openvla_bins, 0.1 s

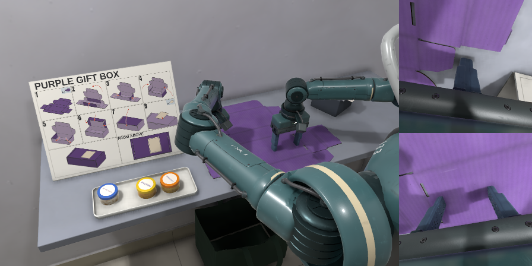R 288 38 1097, 1 78 62, -94 21 -25, 75. L 38 36 1108, 1 78 63, -94 22 -25, 0. Base. Camera 1569, -1 -78 -62

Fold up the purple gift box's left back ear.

128 128 128 128 128 128 174 128 128 128 128 128 128 0 128 128 128
